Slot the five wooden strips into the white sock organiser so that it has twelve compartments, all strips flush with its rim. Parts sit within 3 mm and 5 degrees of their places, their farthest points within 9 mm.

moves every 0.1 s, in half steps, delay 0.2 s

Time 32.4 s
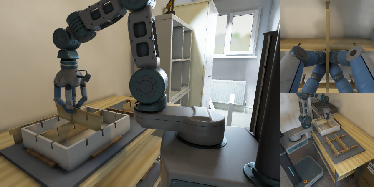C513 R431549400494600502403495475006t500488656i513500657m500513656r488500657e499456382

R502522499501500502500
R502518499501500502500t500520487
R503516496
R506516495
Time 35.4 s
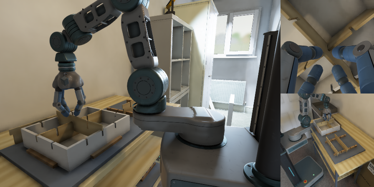C513 R431553400499600500413500548031t500476657i525500657m500525657r475500657e494457380

R500534500
R503532501
R503526501t500498501m500502502
R502518499
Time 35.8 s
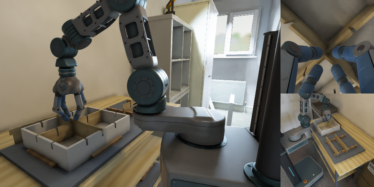C513 R430558400499600500414499552028t500476657i525500657m500523656r475500657e492458380

hold
Rm500502501
Ri500500501r499500501
R500510500t500495501i502500501m500505501r497500501
R501494502t500495502i503500501m500506501r496500501
R507476505t500495502m500506501
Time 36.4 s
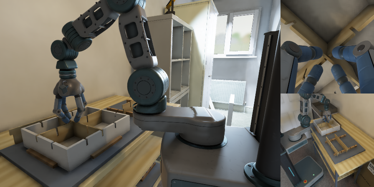C513 R431559400499600500414499552029t500476657i525500657m500524657r475500657e491458381

R528460522500506500500t500499500m500503500
R556460542500514500500t500501499m500499500r499500500
R574476558500518500500r501500500
R582492565499520498500r501500500
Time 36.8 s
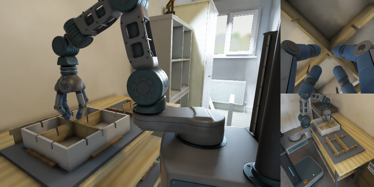C513 R433554402499600500415499553039t500471658i528500658m500529658r472500658e495457380

R586498568499522498500
R586500568499526498500
R586500568502528499500
R586500568502528499500e527500500
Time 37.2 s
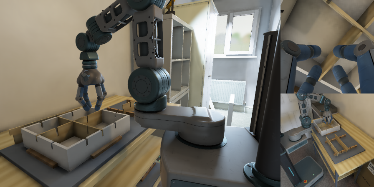C513 R448551414499600500423500563037t500472658i528500658m500528658r472500658e507456382

R586500568499528498500
R585500566499528498500
R586500568501528497500
R586500568502528499500
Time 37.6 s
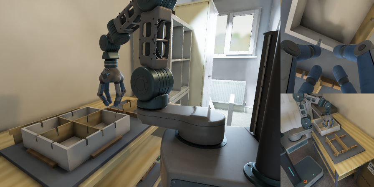C513 R469551431499600500440500580036t500472657i528500658m500528658r473500658e514456383

R586500568500526500500
R586500568499524498500
R584500569501524497500
R583502567502522499500
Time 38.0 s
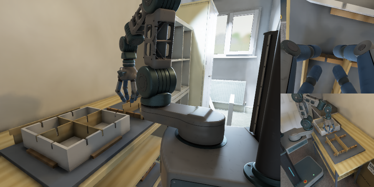C513 R488551446499600500457500590036t500472657i528500658m500528658r473500658e518456387

R578508562502516499500
R570514553502512499500
R545522534
R520528515500502500500
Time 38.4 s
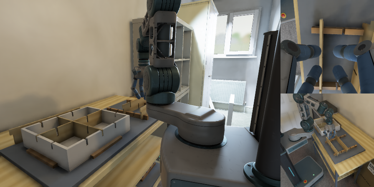C513 R504551458500600500471500596036t500472657i528500658m500528658r473500658e520456397

R504520505
hold
hold
hold
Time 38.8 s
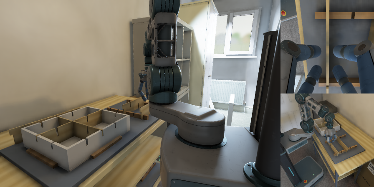C513 R512557465500600500475500597036t500472657i528500658m500528658r473500658e521456403

R500512500t500505500i494500500m500494500r506500500
R500526500502500499500
R500532500t500505500i494500500m500494500r506500500
R499530498t500505500i494500500m500494500r506500500
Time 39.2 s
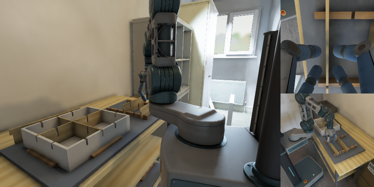C513 R512558465500600500475500597034t500473658i527500658m500527658r474500658e521456404

R500522500t500505500i494500500m500494500r506500500
R500516500t500505500i494500500m500494500r506500500
Rt500505500i494500500m500494500r506500500
Rt500505500i494500500m500494500r506500500
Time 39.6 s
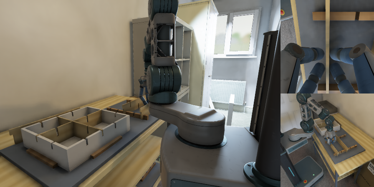C513 R512564465500600501475500597020t500480658i519500658m500519658r481500658e521456407

Rt500505500i498500499m500499499r501500499
Rt500505497i490500495m500490495r510500495
Rt500514491i475500484m500475484r524500484
Rt500522484i464500473m500463473r536500473
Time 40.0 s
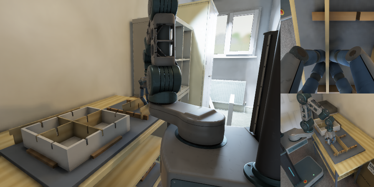C513 R512565465500600501475499597011t500485658i515500659m500516659r485500658e520456408

Rt500523484i463500471m500463471r537500471
Rr536500473
R500498500t500521486i464500472m500464472
R500484500
R500466500
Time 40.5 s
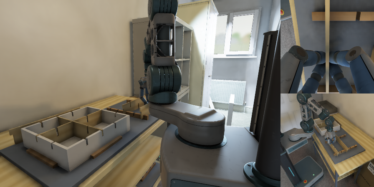C513 R512565465500600501475499597006t500488655i513500657m500513657r488500657e520456408

R500448500
R500436500499500498500
R496420497
R488412493500502500500
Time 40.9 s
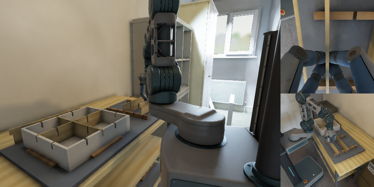C513 R512558465500600501475499597006t500488656i512500657m500513657r488500657e521456403

R463430473500514500500
R437456457498528501500
R419478446498542501500
R415492443498550501500
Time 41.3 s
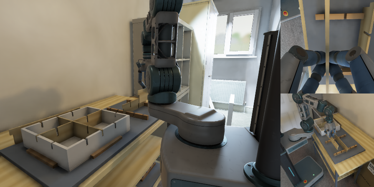C513 R509541462500600501479499598006t500488656i512500657m500513657r488500657e521456394

R417498442500556500500
R417500442500560500500
R415500443500564500500
R415500443500566500500
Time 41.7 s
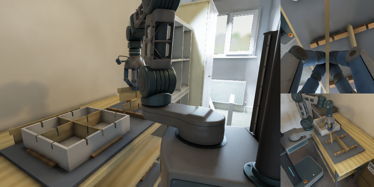C513 R491538450500600500515500599006t500488656i512500657m500513657r488500657e516456385

R417500442501566502500
R417500442501566502500
R418500444500566504500
R417500442501562506500
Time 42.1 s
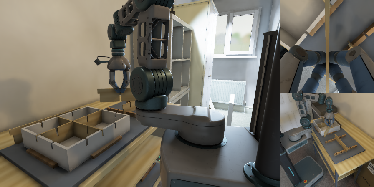C513 R473539437501600500560499580006t500488655i512500657m500513657r488500657e511456379

R417500442501556506500
R420500443501550506500
R425508449503540505500
R436516455502526504500
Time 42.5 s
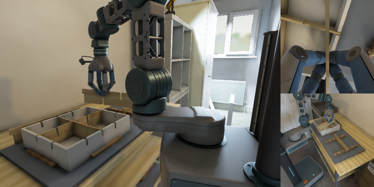C513 R454539425498600501589501545006t500488655i512500657m500513657r488500657e505456375

R459522471499514503500
R481524489
R495516498
hold
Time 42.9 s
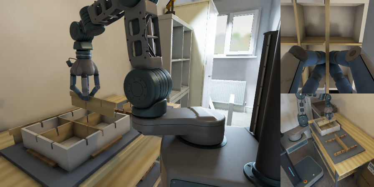C513 R441542415496600503597503525006t500488655i512500657m500513657r488500657e499456373

R502500499
hold
R501500502t500520487i464501472r536501473
R501506502501500497500
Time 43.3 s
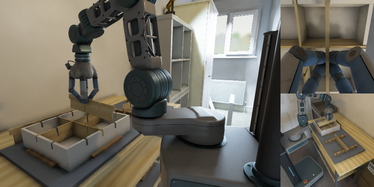C513 R440544415496600502597504525006t500488655i512500657m500513657r488500657e499456373

R501512502505500496500i464501472r536501473
R500516500i464501472r536501473
R502518499i464501472r536501473
R502518499i464501472r536501473
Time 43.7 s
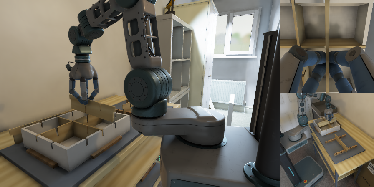C513 R440545415497600504597502525006t500487656i512500657m500513657r488500657e498456373

R502518499501500502500i464501472r536501473
R502518499502500504500i464501472r536501473
R504520498502500504500i464501472r536501473
R502522499i464501472r536501473
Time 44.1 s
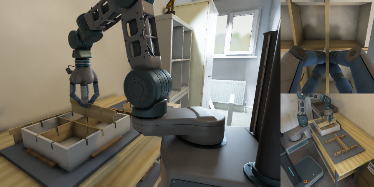C513 R441549415497600504597501525006t500487656i512500657m500513657r488500657e497457373

R502522499501500502500i464501472r536501473
R504518498i464501472r536501473
R504514498i464502472m500464472r536502473
R506514495500500500500i464502472r536502473
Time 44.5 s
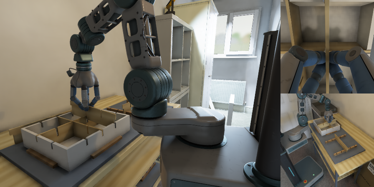C513 R441553415495600506597504525006t500487656i512500657m500512657r488500657e497457373

R508514494i464502472r536502473
R509516496498500496500i464502472r535502473
R505518497497500493500i464502472r535502473
R504520498494500492500t500520488i464502472r535502473
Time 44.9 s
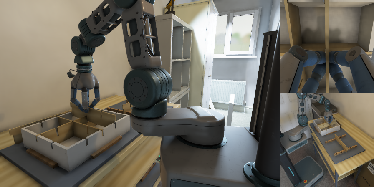C513 R440554415494600507597505525006t500487656i512500657m500512657r488500656e497457373

R504522498494500492500i464502472r535502473
R502522499494500492500i464502472r535502473
R500522500496500491500t500522486
R500522500
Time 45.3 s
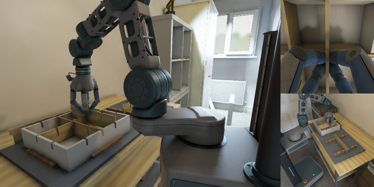C513 R440557415499600503597500525006t500488656i512500657m500512657r488500656e493458376

hold
hold
R503502501t500517490i472500481m500472481r528500481
R503500501500500500500t500506497i490500495m500490495r510500495
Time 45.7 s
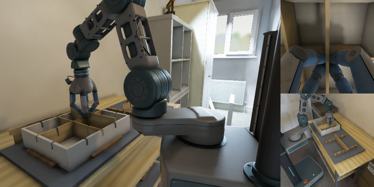C513 R440559415502600502597497525006t500488655i512500657m500512657r488500656e490459378

R503498501499500503500t500499500i501500500m500501500r499500500
R503494501497500504500t500497500i503500500m500503500r497500500
R501480502497500504500t500495499i505500499m500505499r495500499
R501468502499498503500t500490500i511500499m500511499r490500499
R500466500500486500500t500488501i511500500m500511500r489500500
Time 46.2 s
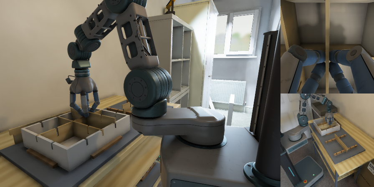C513 R440559415501600501597499525011t500485656i515500658m500515658r485500657e491458378

R500472500499470498500t500494502i507500501m500507501r493500501
R498484501500440500500t500499501i502500501m500502501r498500501
R500496500500414500500
R500506500500412500500i499500500m500499500
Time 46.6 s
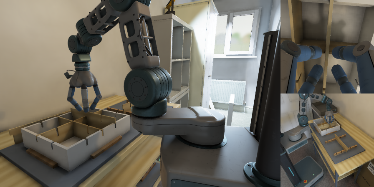C513 R440552415500600500593500536033t500473657i526500657m500526657r475500657e494457377

R498514501500426500500
R500524500500456500500
R502532499
R500536500
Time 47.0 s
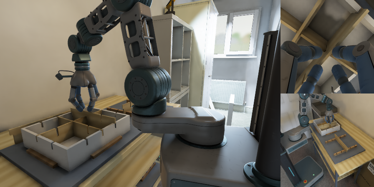C513 R440553416500600501556500583031t500475657i525500658m500525658r475500658e495457379

R500534500
hold
R502512499
Rr498500501
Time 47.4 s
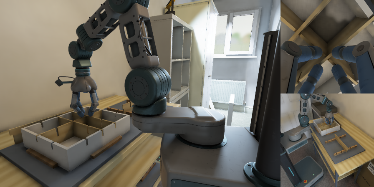C513 R440558415500600501550500586031t500475657i524500657m500525658r476500657e492458381

hold
R500510500t500497501i504500501m500503501r495500501
R500496500499500498500
R504478505t500496501i505500501m500504501r494500502
R518462524500494500500t500498500i502500500m500502500r498500500
R535460545500488500500t500500499r501500500
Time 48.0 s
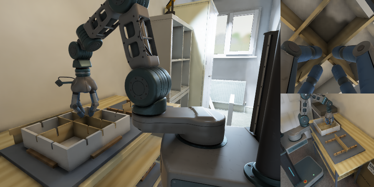C513 R440559415500600500550500586032t500474657i525500657m500525657r475500657e492458381

R547474566498482501500i499500499
R555490578498480501500t500501500
R559498582500478500500
R560500580501474497500
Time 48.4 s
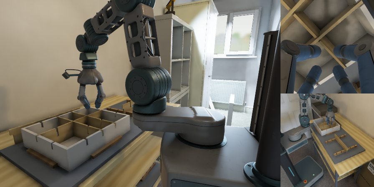C513 R446551424500600500542500591037t500472657i528500658m500528658r472500658e498457383

R560502580501472497500
R559502582500472500500
R559500582500472500500
R558500581500472500500
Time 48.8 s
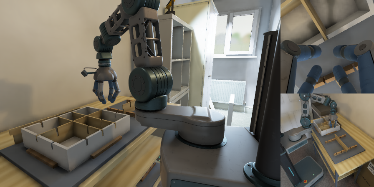C513 R458551440500600500527500596036t500473657i528500657m500528658r473500658e502457392

R558500581500472500500
R561500582502472499500
R558500581502472499500
R558500579500474500500
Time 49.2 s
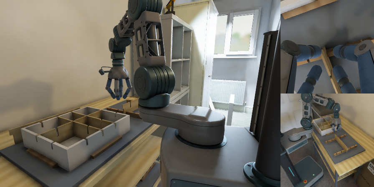C513 R472551460500600499503501600036t500473657i528500657m500528658r473500658e505457403

R558500581500476500500
R558502581502480499500
R552508573502484499500
R545516561500490500500
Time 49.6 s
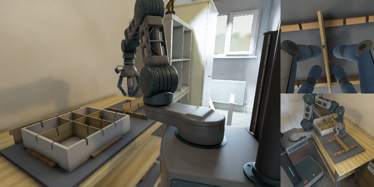C513 R485551478500600499483501599036t500473657i528500657m500528658r473500658e509459416

R530524539501496502500
R513526518503498501500
R502516504
hold
